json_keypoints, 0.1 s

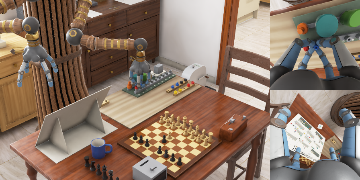R 450 -499 1089, 0 0 -100, 0 100 0, 195, tips 0 -110 179, 109 0 179, 0 109 179, -109 0 179. L 556 157 816, -2 -1 -100, -56 83 0, 14, tips 0 21 176, 14 2 175, -1 -13 176, -19 -3 174. Base. Camera 2087 -1455 2042, -61 62 -49, 72 70 -1
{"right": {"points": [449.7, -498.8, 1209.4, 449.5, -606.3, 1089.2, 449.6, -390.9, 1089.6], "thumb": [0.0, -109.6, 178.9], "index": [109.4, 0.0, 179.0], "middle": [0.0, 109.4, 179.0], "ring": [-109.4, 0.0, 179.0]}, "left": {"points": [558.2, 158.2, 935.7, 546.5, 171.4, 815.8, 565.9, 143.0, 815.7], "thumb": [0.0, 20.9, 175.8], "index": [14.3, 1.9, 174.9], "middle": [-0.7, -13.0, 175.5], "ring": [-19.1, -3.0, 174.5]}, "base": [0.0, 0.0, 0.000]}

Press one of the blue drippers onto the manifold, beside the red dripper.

{"right": {"points": [450.2, -498.5, 1209.3, 450.1, -606.1, 1089.2, 450.1, -390.7, 1089.4]}, "left": {"points": [557.7, 158.8, 925.9, 549.8, 166.1, 806.0, 561.1, 149.5, 805.9], "thumb": [0.0, 7.0, 168.0], "index": [-4.8, -0.1, 162.8], "middle": [0.3, 6.0, 163.4], "ring": [1.0, -1.1, 162.3]}}
